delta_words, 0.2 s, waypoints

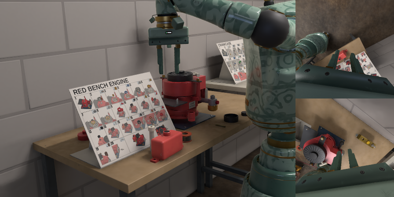R 105 151 1758, 0 100 0, -1 0 100, 21. L 54 152 958, 0 100 1, -100 0 -3, 34. Base. Camera 1263, -1 24 97, 100 5 0

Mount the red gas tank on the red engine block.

R right 1 down 1 near 1 tipaway 0 L right 0 tipaway 0 B499499498
